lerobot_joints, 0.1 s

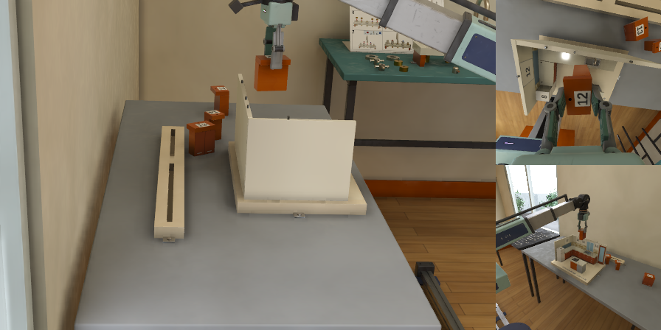R joints 18 109 133 133 0 -109 -30, 705 -209 275, 1 -1 -100, 21 -98 1, 40. Torso joints 662. Camera 896 1551 717, -8 -93 -37, -100 6 5
{"j1.pos": 17.6, "j2.pos": 109.0, "j3.pos": 132.9, "j4.pos": 132.6, "j5.pos": -0.2, "j6.pos": -108.7, "j7.pos": -29.6, "grip.pos": 42, "t1.pos": 662.4}

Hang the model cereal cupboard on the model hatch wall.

{"j1.pos": 11.7, "j2.pos": 108.7, "j3.pos": 116.3, "j4.pos": 116.0, "j5.pos": -0.3, "j6.pos": -108.8, "j7.pos": -17.2, "grip.pos": 1, "t1.pos": 662.4}
